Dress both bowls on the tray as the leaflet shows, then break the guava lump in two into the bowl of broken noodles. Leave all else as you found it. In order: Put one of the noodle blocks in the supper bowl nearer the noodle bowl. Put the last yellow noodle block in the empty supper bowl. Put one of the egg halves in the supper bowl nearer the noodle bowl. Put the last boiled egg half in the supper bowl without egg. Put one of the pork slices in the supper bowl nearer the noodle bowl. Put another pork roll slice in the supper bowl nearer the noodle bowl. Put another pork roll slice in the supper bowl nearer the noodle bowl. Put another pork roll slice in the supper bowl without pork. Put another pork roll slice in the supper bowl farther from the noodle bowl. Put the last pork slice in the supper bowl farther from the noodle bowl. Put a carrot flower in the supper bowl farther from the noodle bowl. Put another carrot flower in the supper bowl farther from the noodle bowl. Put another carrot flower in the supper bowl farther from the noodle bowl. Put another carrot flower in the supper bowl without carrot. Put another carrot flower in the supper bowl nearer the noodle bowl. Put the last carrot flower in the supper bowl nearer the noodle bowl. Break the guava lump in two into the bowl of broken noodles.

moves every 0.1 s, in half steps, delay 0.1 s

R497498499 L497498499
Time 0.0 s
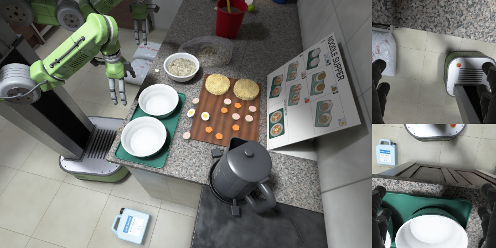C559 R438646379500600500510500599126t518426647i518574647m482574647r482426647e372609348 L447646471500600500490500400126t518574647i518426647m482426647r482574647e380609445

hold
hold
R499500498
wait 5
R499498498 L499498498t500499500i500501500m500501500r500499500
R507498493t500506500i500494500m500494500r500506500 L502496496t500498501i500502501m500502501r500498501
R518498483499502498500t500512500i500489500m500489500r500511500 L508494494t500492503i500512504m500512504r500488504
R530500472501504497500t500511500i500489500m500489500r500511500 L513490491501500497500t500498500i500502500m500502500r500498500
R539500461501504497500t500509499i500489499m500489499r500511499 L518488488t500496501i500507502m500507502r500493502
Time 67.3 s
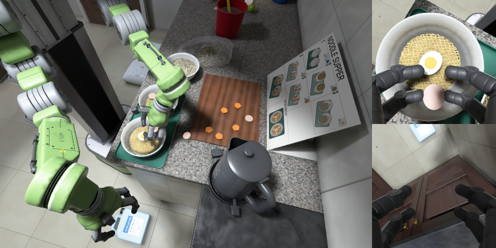C559 R454643259513599488568500573059t518462647i518537647m482537647r482463647e403604327 L465654331459591490476499597024t518520631i518480631m482480631r482521631e451597405

L499532503r500496499
L501520504m500504498
L499508503
hold
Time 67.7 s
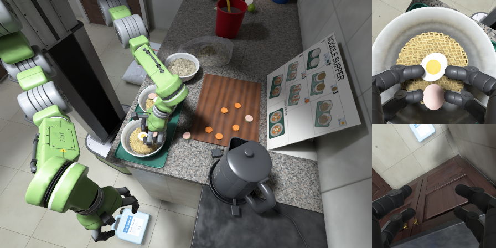C559 R454643259513599488568500573059t518462647i518537647m482537647r482463647e403604327 L464659331459591489475500597024t518520631i518480631m482480631r482521631e451600404

hold
Lr500496498
hold
Lr500495498
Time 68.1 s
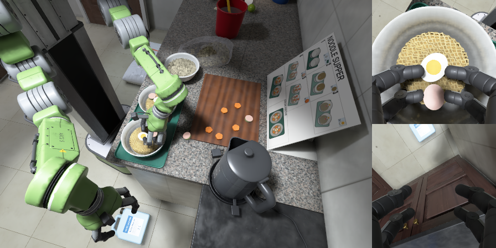C559 R454643259513599489568500573059t518462647i518537647m482537647r482463647e403604327 L464660331459591489475500597024t518520631i518480631m482480630r482521631e450600404

hold
L501498504
hold
L499498503
hold
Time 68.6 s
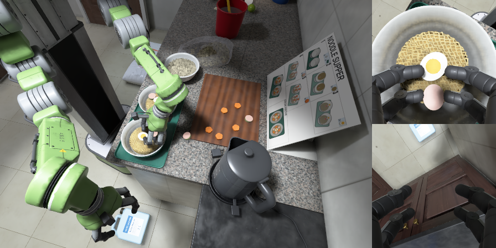C559 R454643259513599488568500573059t518462647i518537647m482537647r482463647e403604327 L464660331459591489475500597024t518520631i518480631m482480630r482520630e451600404

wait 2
L499498503t500506500i500494500m500498499r500502499
L499496503t500510500i500490500m500492499r500507500
L499494503m500491499r500509500
L499490503m500492500r500508500
L504480502m500496501r500505500
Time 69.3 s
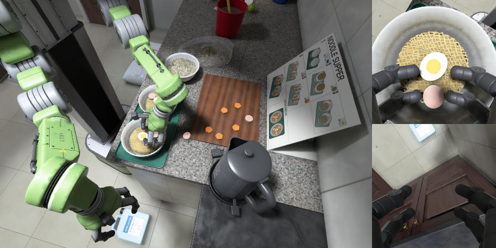C559 R454643259513599488568500573059t518462647i518537647m482537647r482463647e403604327 L464659331459591489475500597040t518529631i518473631m482474630r482525630e451600404

L512470504
L536466507499504498500
L561472511498510497500
L585484514497520495500
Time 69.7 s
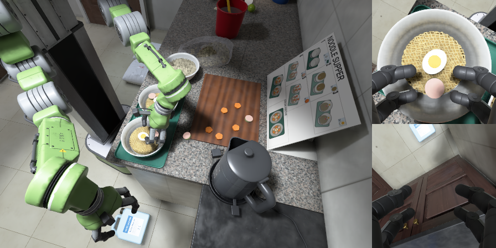C559 R454643259513599488568500573059t518462647i518537647m482537647r482463647e403604327 L468654331459591489476501597044t518530631i518470631m482470630r482530630e452597403

L598496515493526493500
L593512516493528493500
L581526515493524493500
L557536512494516495500
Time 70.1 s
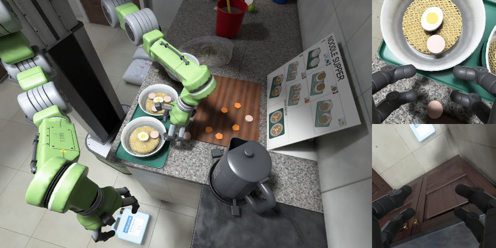C559 R454643259513599488568500573059t518462647i518537647m482537647r482463647e403604327 L487653334461592493493505600044t518530631i518470631m482470631r482530630e463593399

L536538510497508495500
L516532506
L507520503499500498500
L501510502
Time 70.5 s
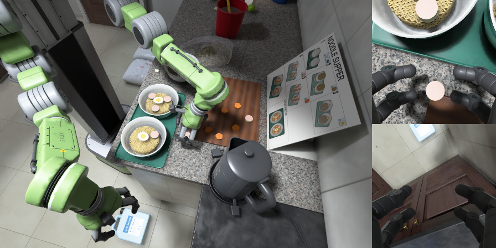C559 R454643259513599488568500573059t518462647i518537647m482537647r482463647e403604327 L496661335462592494501507600044t518530631i518470631m482470631r482530630e469595397

hold
hold
L498498504
hold
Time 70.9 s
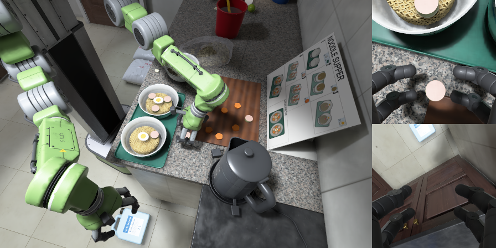C559 R454643259513599488568500573059t518462647i518537647m482537647r482463647e403604327 L496662335463592493501508600044t518530631i518470631m482470631r482530630e469595397

L498502504i500503500m500503500r500498501
L498518504t500494500i500505500m500508500r500492501
L499532503503500501500t500493500i500505500m500505500r500490500
L499532503i500505500m500505500r500495500
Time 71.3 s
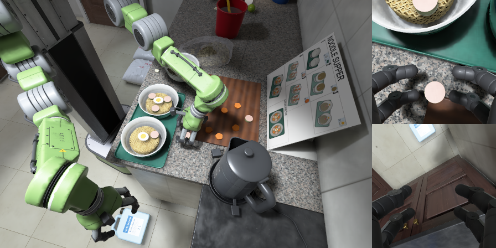C559 R454643259513599488568500573059t518462647i518537647m482537647r482463647e403604327 L496665335462592494501507600038t518527631i518473631m482474631r482526631e469596397

L499522503i500505500m500505500r500496500
L498512504t500499500i500505500m500504500r500499500
L498504504t500498500m500499500r500499500
Lt500497500m500499500
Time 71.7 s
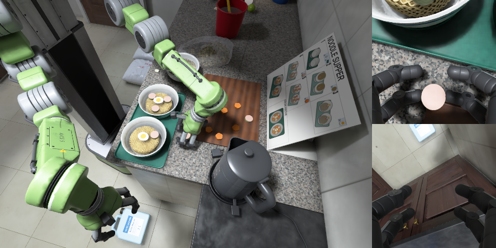C559 R454643259513599488568500573059t518462647i518537647m482537647r482463647e403604327 L496669335462592495501506600028t518523631i518479631m482478631r482522631e470597396

Lt500500499i500502498m500504498r500496498
Lt500499498i500505497m500508497r500493497
Lt500497498i500508496m500511496r500490496
hold
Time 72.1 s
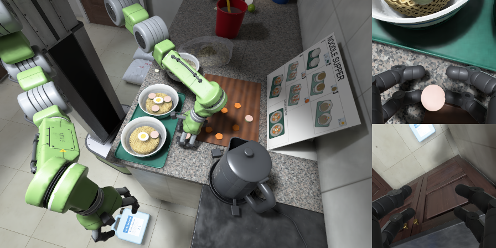C559 R454643259513599488568500573059t518462647i518537647m482537647r482463647e403604327 L496669335462592495501506600023t518521629i518483629m482478630r482521630e470598396

L498496504
L497488502i500501500m500508497r500492497
L497478502t500501502i500493504m500501501r500500501
Re503498498 L490464500500496500500e495502503
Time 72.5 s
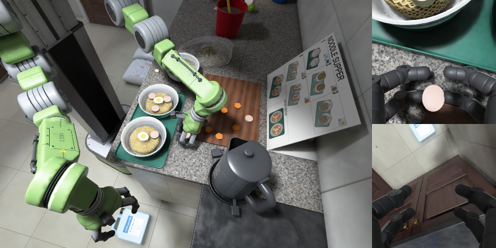C559 R454643259513599488568500573059t518462647i518537647m482537647r482463647e403604327 L496668335462593494501506600014t518518629i518488627m482480630r482520630e470598397

Re504504495 L483454497501490504500e492498506
L477452494500480507500i500497501e492494506
L473456489501472509500
L469462487501468512500m500502499r500498499
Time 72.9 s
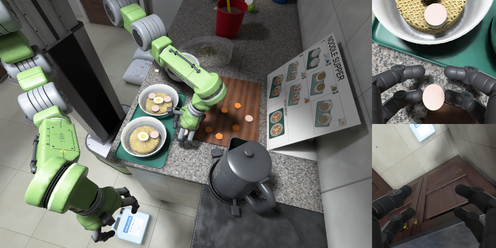C559 R454643259513599489568500573059t518462647i518537647m482537647r482463647e403604327 L493659333461591490490506599023t518519631i518481631m482479631r482521631e468597398

L464466486499466513500m500503499
L461468486497466514500
L460472484497464514500
L460476484497464514500m500503499r500497499
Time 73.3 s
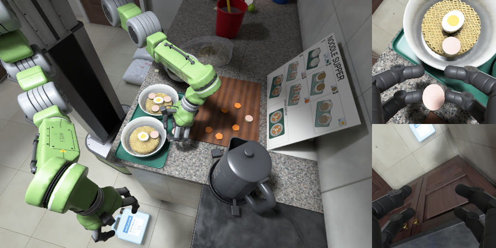C559 R454643259513599489568500573059t518462647i518537647m482537647r482463647e403604327 L485652329457588480465505594023t518520631i518480631m482479631r482521631e463597402

L457480483496464512500
L457484483495466511500
L454488483495466511500r500497498
L454490483493464512500m500504499r500496498
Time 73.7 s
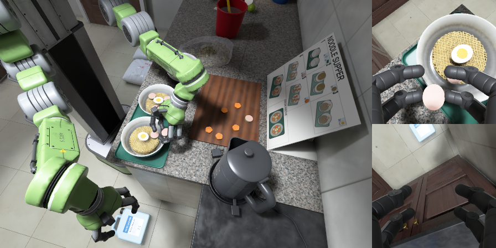C559 R454643259513599489568500573059t518462647i518537647m482537647r482463647e403604327 L477648325457584466442503582023t518520631i518480631m482479631r482521631e457599407

L457494483493464512500
L457498483492466510500m500504498
L455502484491466508500
L455504484490464510500
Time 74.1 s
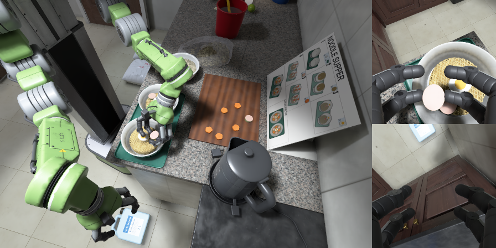C559 R454643259513599489568500573059t518462647i518537647m482537647r482463647e403604327 L468648320462579452423502564023t518520631i518480631m482480631r482521631e449605413

L455508484490466510500
L451520485492474506500
L451534485495482503500r500496499
L467540491497490502500
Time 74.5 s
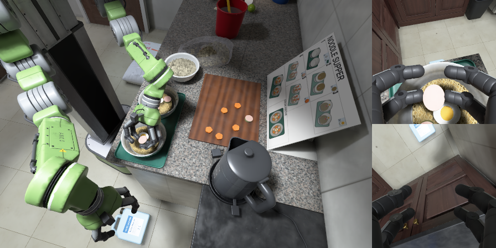C559 R454643259513599488568500573059t518462647i518537647m482537647r482463647e403604327 L458651316470574440411500546023t518520631i518480631m482480631r482521631e440611421

L488540496r500495498
L498532501
L499518503
L499506503m500504498
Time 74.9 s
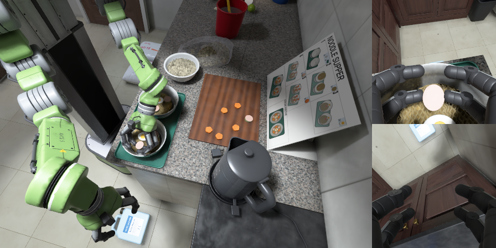C559 R454643259513599489568500573059t518462647i518537647m482537647r482463647e404604327 L455658315471573439410500543023t518520631i518480631m482480631r482520630e438614422

hold
hold
Lm500504499
Lt500503500i500497500m500501499r500498499
Lt500509500i500491500m500494499r500505499
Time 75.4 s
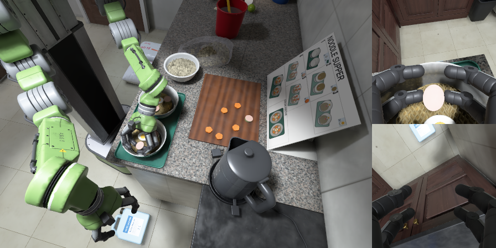C559 R454643259513599488568500573059t518462647i518537647m482537647r482463647e403604327 L455659315471573439410500543023t518520631i518480631m482480630r482520630e438615422

L498496504t500510501i500490500m500491499r500508499
L498494504m500491499r500510499
L499490503m500494501r500507501
L505480504t500501500r500503501
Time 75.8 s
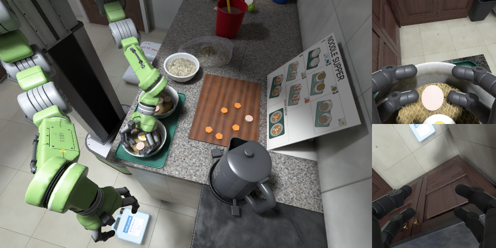C559 R454643259513599488568500573059t518462647i518537647m482537647r482463647e403604327 L455658315471573439410500543043t518529632i518471631m482472629r482528629e438614422

L513470508t500500499
L534468518500496500500
L561474529502492499500
L584482537502484499500
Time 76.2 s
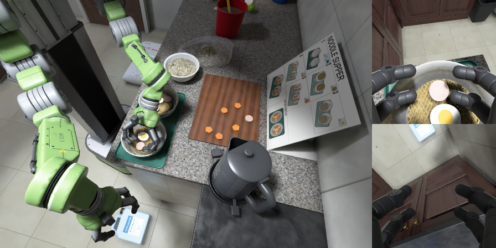C559 R454643259513599489568500573059t518462647i518537647m482537647r482463647e403604327 L460653317472573438409500541044t518530631i518470631m482470630r482530630e439613423

L597488543503478498500
L604494545504474499500
L605496544504474499500
L605500544504474499500
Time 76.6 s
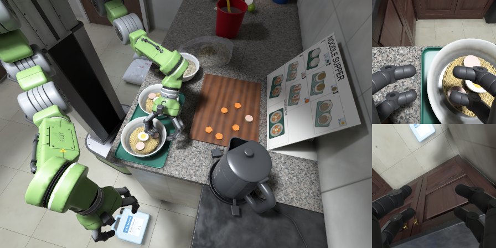C559 R454643259513599488568500573059t518462647i518537647m482537647r482463647e403604327 L481651326482575436404500527044t518530631i518470631m482470630r482530630e443611425

L606500541505472497500
L608498540505472497500
L608498540504474499500
L606498539504474499500
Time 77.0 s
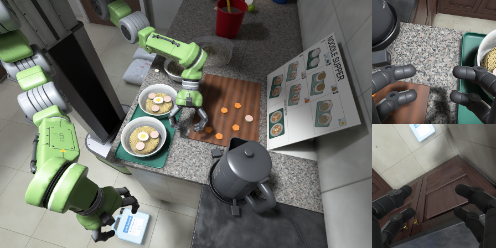C559 R454643259513599488568500573059t518462647i518537647m482537647r482463647e403604327 L504651334495577436400500508044t518530631i518470631m482470630r482530630e449610426

L608500537503472498500
L609500535503472498500
L607498533504474499500
L608498530504474499500
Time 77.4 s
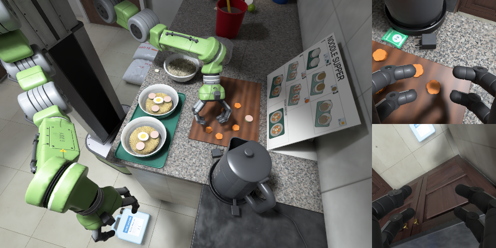C559 R454643259513599488568500573059t518462647i518537647m482537647r482463647e403604327 L528652341506579439401499489044t518530631i518470631m482470630r482530630e459607424

L611500531506472498500
Re502498499 L611504528504472499500e562480484
L607508526503474498500
L599518524503476498500
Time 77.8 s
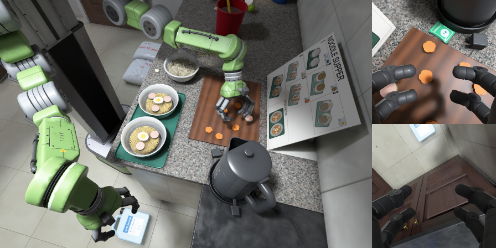C559 R454643259513599488568500573059t518462647i518537647m482537647r482463647e403604327 L551653347516581443404499471044t518530631i518470631m482470630r482530630e472602421

L588520522503478498500
L565526516502486499500
L544528511502492499500
L523524506
